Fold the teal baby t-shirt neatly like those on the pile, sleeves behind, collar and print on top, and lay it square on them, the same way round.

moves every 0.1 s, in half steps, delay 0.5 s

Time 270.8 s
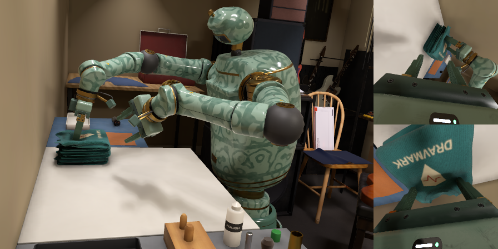C514 R414596545480598495522499403099e462532610 L458577511436557552456418536060e554546445

R501474502
R503474501500504500500
R502474506497510499500
R502472510497518499500
R502468514497524497500
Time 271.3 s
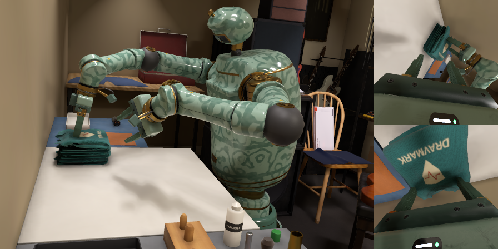C514 R415590545480598495523499403100e462529611 L458577511436557552456418536060e555546445

R504470516495526498500
R504472516495528498500
R502476516494530496500
R502480516494528496500
R502480516495526498500
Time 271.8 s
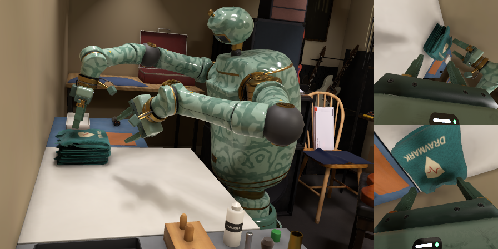C514 R415583547481598495511497401100e463525612 L458577511436557552456418536060e554546445

R503480518495528498500
R505482517494528496500
R503484518494530496500
R503484518496530495500
R504484520496530495500
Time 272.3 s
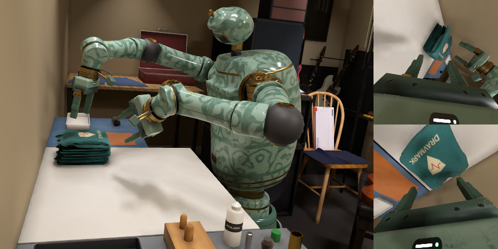C514 R415577551482598495485492401100e462521617 L458577511436557552456418536060e554546445

R502484521494530496500
R503486523494532496500
R505488522493534494500
R505488522493534494500
R503488523494534496500
